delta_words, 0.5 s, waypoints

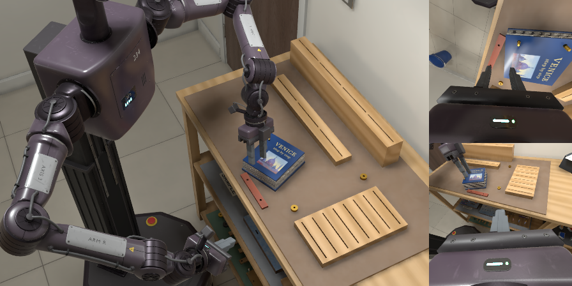R -39 1300 816, 57 53 63, 74 0 -67, 0. L 50 1381 1172, 2 95 -32, 72 21 66, 40. Base. Camera 1498, -4 74 67, 100 6 0

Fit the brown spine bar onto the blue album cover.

R left 1 tipaway 0 open 1 L left 16 down 33 near 50 tipaway 18 cw 15 tipright 1 B500500500
